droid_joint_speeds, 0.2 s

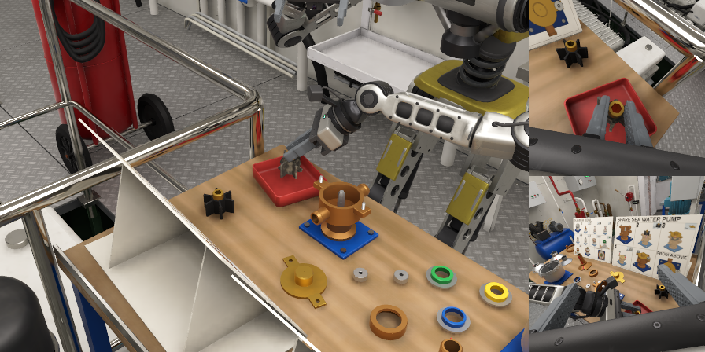R joints 40 36 -16 142 -128 78 24, 423 -97 339, 73 61 -29, 64 -77 -1, 110. L joints 61 26 -78 101 -137 50 29, 502 -48 85, 48 -57 -67, -77 -64 -1, 22. Torso joints 391. Base. Camera 1190 721 777, -50 -63 -59, -78 63 -1

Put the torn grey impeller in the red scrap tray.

[0.00, 0.00, 0.00, 0.00, 0.00, 0.00, 0.00, 0.00, -0.12, -0.02, -0.04, -0.09, -0.11, -0.12, -0.02, 0.84, 0.000, 0.000, 0.000, 0.00]
